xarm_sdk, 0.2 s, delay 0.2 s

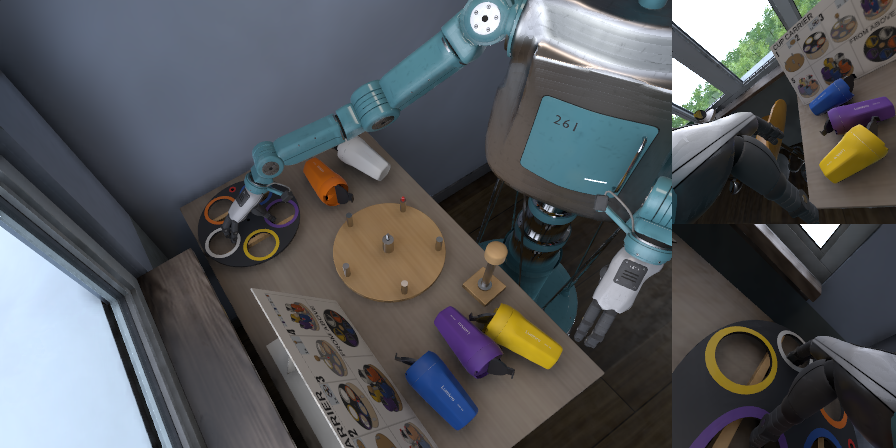R 474 -648 16, 0 0 -100, 87 -49 0, 96, tips 15 -12 123, 21 106 124, 4 106 125. L 390 129 220, -1 0 -100, -100 0 1, 96, tips 15 12 123, 21 -106 124, 4 -106 125. Base. Camera 842 -7 1015, -41 -38 -83, -53 84 -12
right.set_servo_cartesian([474.1, -648.0, 16.3, 179.9, 0.0, 61.0])
right.set_gripper_position(850)
right.move_thumb(15.0, -12.0, 123.1)
right.move_index(21.2, 105.7, 124.2)
right.move_middle(4.0, 106.3, 125.3)
left.set_servo_cartesian([389.6, 129.3, 219.9, 179.5, 0.1, -90.0])
left.set_gripper_position(850)
left.move_thumb(15.2, 12.0, 123.1)
left.move_index(21.2, -105.7, 124.2)
left.move_middle(4.1, -106.2, 125.3)
base.move(0.0, 0.0, 0.0)

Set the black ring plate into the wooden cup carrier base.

right.set_servo_cartesian([474.4, -648.1, 16.1, 179.9, 0.1, 61.0])
right.set_gripper_position(737)
right.move_thumb(15.1, -1.5, 124.7)
right.move_index(21.2, 96.5, 125.9)
right.move_middle(4.0, 97.8, 125.3)
left.set_servo_cartesian([389.6, 129.0, 219.7, 179.5, 0.1, -90.0])
base.move(0.0, 0.2, 0.0)
